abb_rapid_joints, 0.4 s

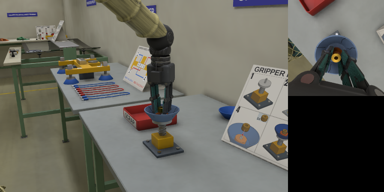R joints 135 18 33 96 -43 -57 -15, 781 -108 152, 1 0 -100, 82 -57 0, 25. Torso joints 591. Camera 585 -1044 458, 14 95 -27, 99 -15 -3
MoveAbsJ [134.9,17.9,33.1,95.9,-42.7,-56.9,-14.5], vmax, fine, tool0;
g_MoveTo 24.8;
Set_torso [590.9];

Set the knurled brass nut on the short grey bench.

MoveAbsJ [129.4,24.5,43.1,95.7,-53.1,-63.6,-60.5], vmax, fine, tool0;
g_MoveTo 20.2;
Set_torso [591.8];
